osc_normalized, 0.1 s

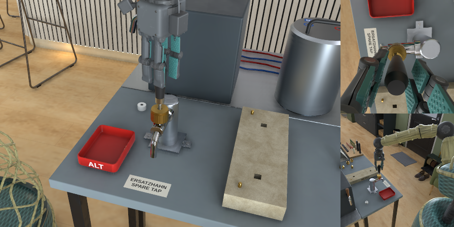R 723 -60 245, 0 0 -100, 42 91 0, 36. Camera 858 -672 595, -15 80 -59, 98 20 3

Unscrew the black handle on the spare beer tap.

[-0.002, -0.003, 0.001, -0.002, 0.006, -0.329, 0.36]
